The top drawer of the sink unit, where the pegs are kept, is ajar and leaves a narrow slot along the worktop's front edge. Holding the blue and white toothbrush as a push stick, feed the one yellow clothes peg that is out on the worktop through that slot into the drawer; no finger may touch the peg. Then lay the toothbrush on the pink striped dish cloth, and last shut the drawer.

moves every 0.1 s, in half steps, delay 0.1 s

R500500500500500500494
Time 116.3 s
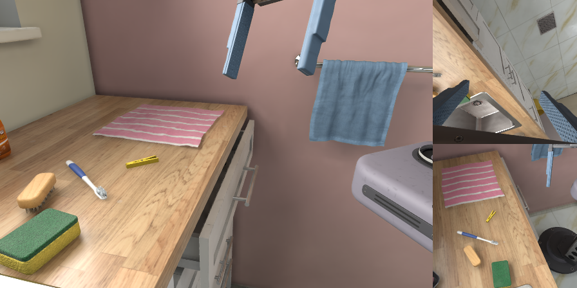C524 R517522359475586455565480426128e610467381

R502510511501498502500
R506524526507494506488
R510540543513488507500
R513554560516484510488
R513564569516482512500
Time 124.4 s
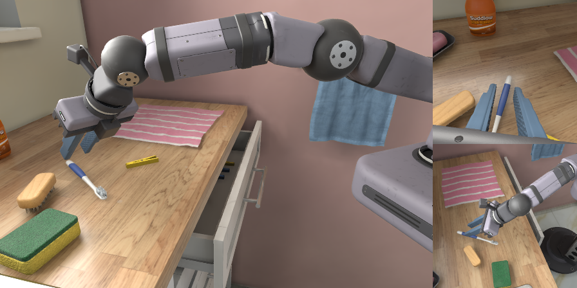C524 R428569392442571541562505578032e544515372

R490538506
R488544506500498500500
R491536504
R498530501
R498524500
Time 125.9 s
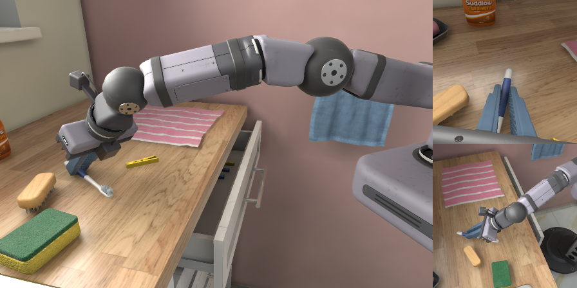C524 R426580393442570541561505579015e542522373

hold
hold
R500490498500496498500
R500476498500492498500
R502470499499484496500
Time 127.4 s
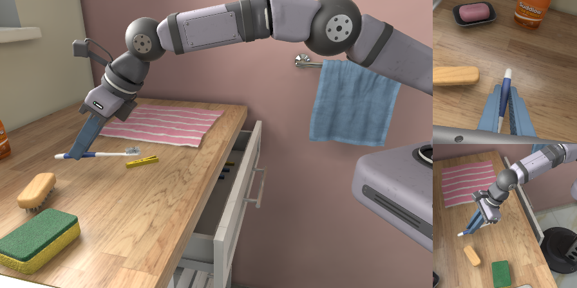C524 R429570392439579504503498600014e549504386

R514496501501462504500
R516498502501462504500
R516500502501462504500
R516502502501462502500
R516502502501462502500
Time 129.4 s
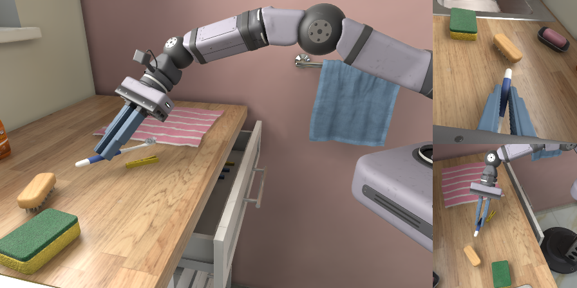C524 R440573394445568451424484563014e550511404

R508528492
R518518486500498498500
R526508475502490499500
R533502471500482500500
R538500470500474500500
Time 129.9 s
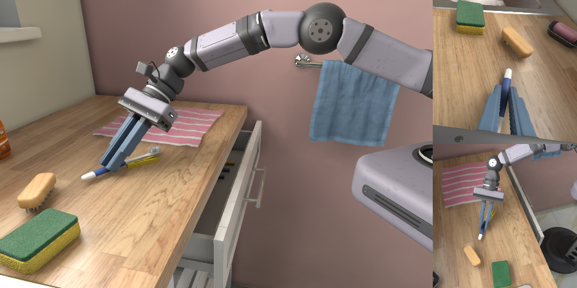C524 R444578391448569449422486560014e550509403

R541500473500468500500
R543500475500464500500
R544500477500464500500
R546500480500466498500
R547500484499468498500
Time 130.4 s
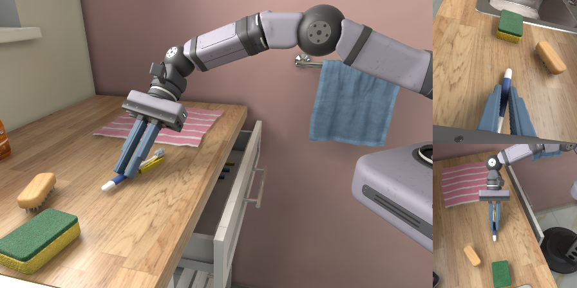C524 R455578383465569437408485535014e550511404

R548500487498476500500
R548502487500484500500
R550498487500492500500
R550498487
R550500489
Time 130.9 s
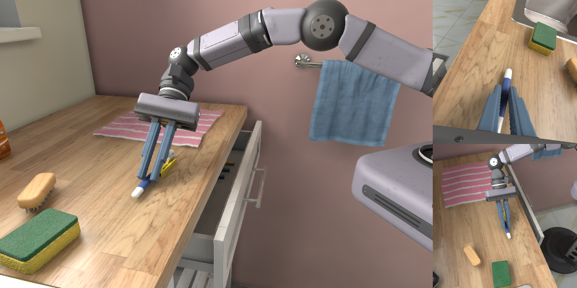C524 R469578379478569431402486517014e554503403

R550500487
R550500487
R550500489
R545500490
R539500491
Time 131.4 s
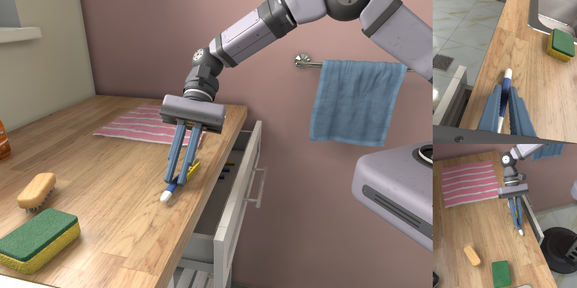C524 R483578376478569431402486517014e562492401

R533500491
R528500492
R522500495
R515500497
R511500498
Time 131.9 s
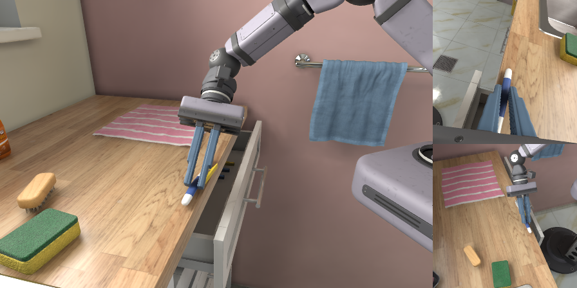C524 R491579374478569431402486517014e566488400

R511500496
R513500497
R511500496
R506500499
hold
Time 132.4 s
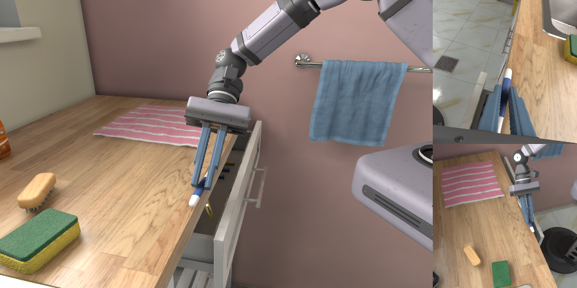C524 R494578373478569431402486517014e568486399

hold
hold
hold
hold
hold
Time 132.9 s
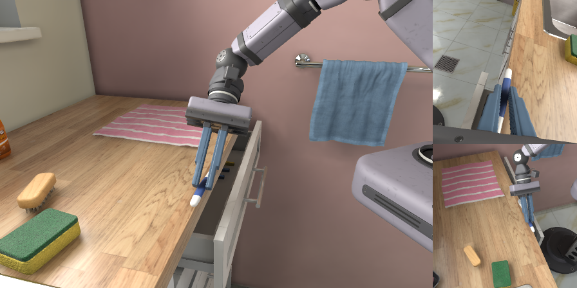C524 R494579373478569431402486517014e568486399

hold
hold
R500496502
R493484513502506499500
R486470525503516495500
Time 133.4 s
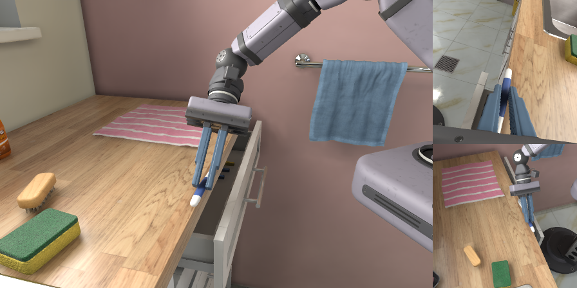C524 R494578373478569431402486517014e568486399

R477460544504524491500
R470456559506528491500
R463468571504532493500
R457480578499536496500
R453492586497536497500
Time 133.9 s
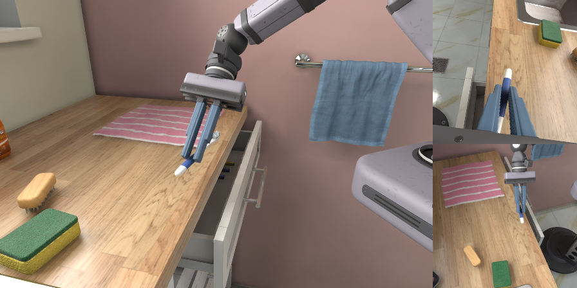C524 R486568388467573440409492541014e572483402

R452500590497536497500
R454504590499536498500
R452502590499536498500
R452502590499536498500
R454504590499536498500
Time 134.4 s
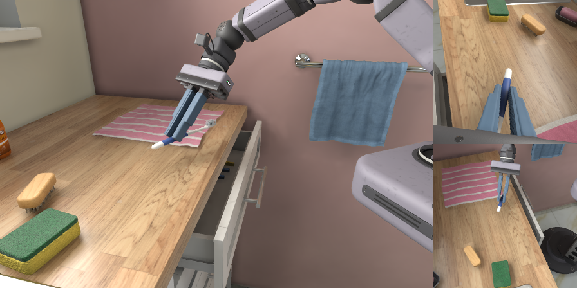C524 R473568413451573452428496569014e569490410

R454502592499536498500
R454502590499536498500
R456502590499538498500
R456504592499538498500
R456506590497536497500
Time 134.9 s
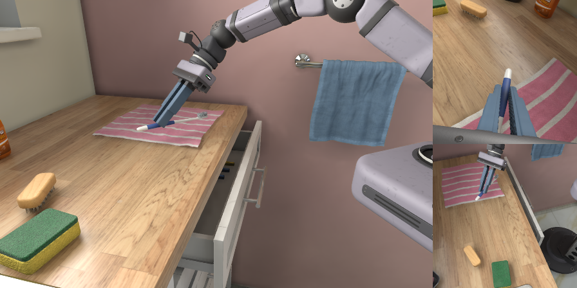C524 R462569435440573468452499588014e565497416

R459512587496534499500
R464518576498532501500
R467522564497528503500
R474526551495524505500
R478530540495520505500
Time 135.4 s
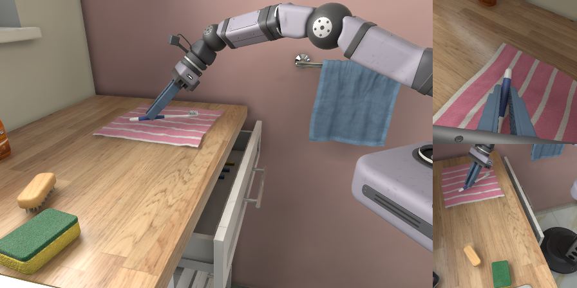C524 R452573457433573485481503598014e560511422

R488526524497512503500
R496522507500504502516
R500512502
R500506500
hold
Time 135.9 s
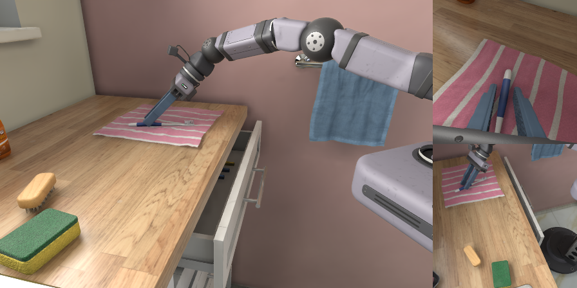C524 R449579463430571489490505599030e559517424

hold
hold
R505478497
R514458493498502500500
R537454482497502497500
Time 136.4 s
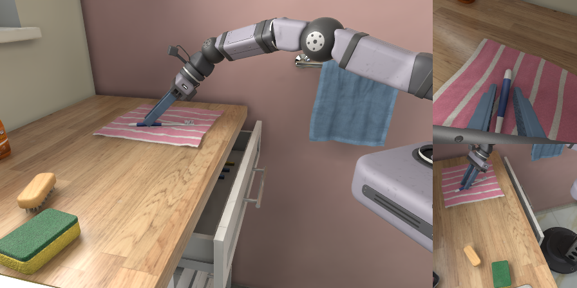C524 R449578463430571489490505599030e559515424

R561462469493504494497
R579472459491506494500
R591482451490506491494
R596492450488504491500
R598500451488504491496
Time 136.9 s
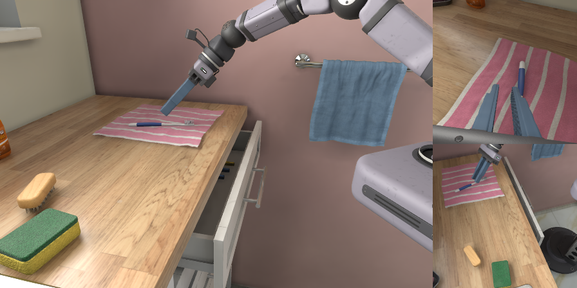C524 R469568453433573488496513599022e574488415

R598506451488506491500
R598506449490506489496
R598506449490506489500
R598506449488504491496
R598504451488504491500
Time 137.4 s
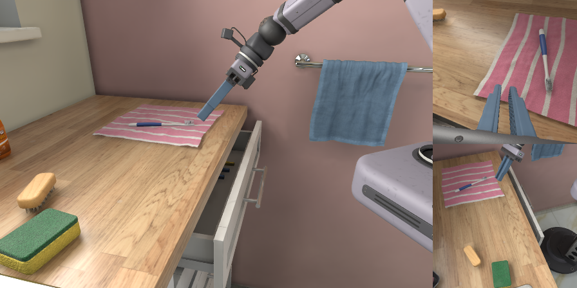C524 R493568441437576485503521598014e587476406

R598504451488506489497
R598506449490506489500
R596508450490506491495
R593522454488506491500
R589538455486506489500
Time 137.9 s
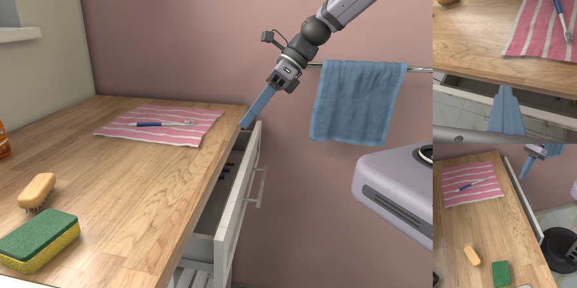C524 R520569427441579482510530595000e603469394

R574562464487506487500
R555584474486508489500
R535600483488508489500
R518604494490506489500
R511602496492506490500
